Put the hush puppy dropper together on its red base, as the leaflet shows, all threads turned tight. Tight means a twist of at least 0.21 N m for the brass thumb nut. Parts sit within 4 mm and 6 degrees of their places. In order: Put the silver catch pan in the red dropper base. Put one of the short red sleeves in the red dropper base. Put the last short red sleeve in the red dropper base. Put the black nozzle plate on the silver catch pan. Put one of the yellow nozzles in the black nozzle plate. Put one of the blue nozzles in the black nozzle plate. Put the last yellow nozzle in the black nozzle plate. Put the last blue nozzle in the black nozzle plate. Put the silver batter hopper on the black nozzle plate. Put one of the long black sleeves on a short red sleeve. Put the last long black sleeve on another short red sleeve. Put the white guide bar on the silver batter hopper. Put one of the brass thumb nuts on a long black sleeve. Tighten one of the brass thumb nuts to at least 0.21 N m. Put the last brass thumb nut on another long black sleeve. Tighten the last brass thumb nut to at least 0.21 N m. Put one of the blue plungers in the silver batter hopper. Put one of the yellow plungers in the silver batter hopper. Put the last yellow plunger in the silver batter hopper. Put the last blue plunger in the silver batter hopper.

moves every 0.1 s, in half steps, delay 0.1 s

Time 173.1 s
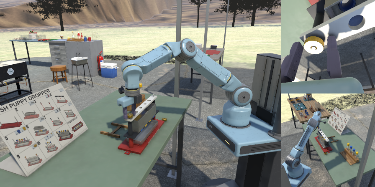C519 R490609475499600500555501584043e555544524

R499500502500494500500
R500500500
hold
R498500496500502500474
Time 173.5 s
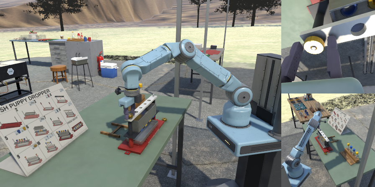C519 R490608475499600500550501587043e555544524

R495504490
R496506489500516500500
R502502491500542500500
R507502495500568500500
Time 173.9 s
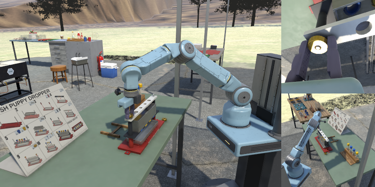C519 R489609473498600500558501582027e555545522

R506502492500586500500
R506502492501596498500
R505502491501600498500
R503502490501604498500
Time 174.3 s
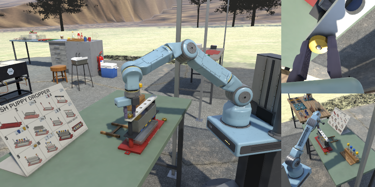C519 R491609472499600500595501530027e557543517

R501502490501604498500e502502479
R498502490501602498500e500506479
R498502493501580498500
R498502496500554500500
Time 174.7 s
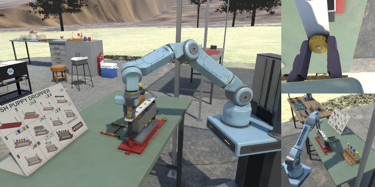C519 R490609469499600501590501456027e557543512

R498502499500540500500
R498502499501538498500
R498502499501536498500
R498502499500536500500
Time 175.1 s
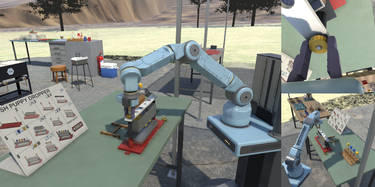C519 R490609468500600501572501430027e558544510

R498502499500536500500
R498502499500536500500
R498502499500536500500
R497502500500536500500
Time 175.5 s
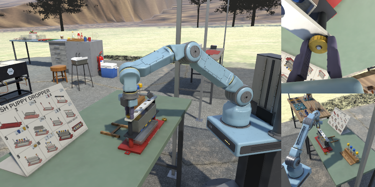C519 R489609468500600501551501414027e558544508

R497502500500536500500
R497502500500536500500
R497502500500536500500
R497502500500536500500
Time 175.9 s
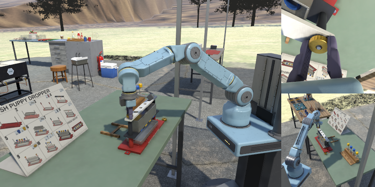C519 R488609467501600501525501403027e558545506

R497502500500536500500
R499502502500536500500
R499502502500538500500
R499502502500538500500
